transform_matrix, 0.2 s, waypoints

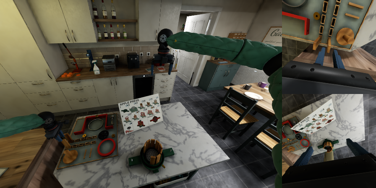R 761 -206 572, 0 0 -100, 0 -100 0, 110. L 620 535 154, 0 0 -100, -99 -12 0, 26. Base. Camera 153 -6 824, 82 -9 -56, -10 -99 0
right matrix: 1.000 -0.001 -0.002 0.761 -0.001 -1.000 -0.002 -0.206 -0.002 0.002 -1.000 0.572; gripper: 0.110
left matrix: 0.119 -0.993 0.000 0.620 -0.993 -0.119 -0.005 0.535 0.005 0.000 -1.000 0.154; gripper: 0.026
base: 0.000 0.000 0.000

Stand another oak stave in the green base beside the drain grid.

right matrix: 1.000 -0.001 -0.001 0.760 -0.001 -1.000 -0.001 -0.205 -0.001 0.001 -1.000 0.572
left matrix: 0.119 -0.993 0.001 0.620 -0.993 -0.119 -0.005 0.535 0.005 0.000 -1.000 0.120
